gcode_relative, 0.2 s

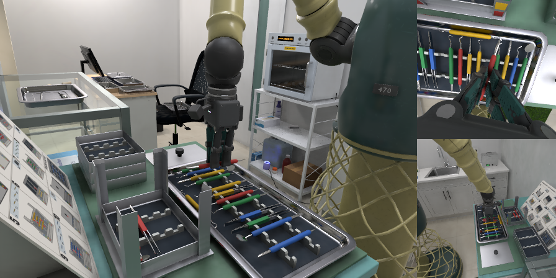R 658 -201 94, 1 0 -100, -36 -93 -1, 9. Camera 1110 223 375, -66 -67 -35, -72 69 3

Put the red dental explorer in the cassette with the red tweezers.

G91 G1 X10.9 Y2.4 Z38.8 A-0.4 B0.0 C-13.4 S6.2
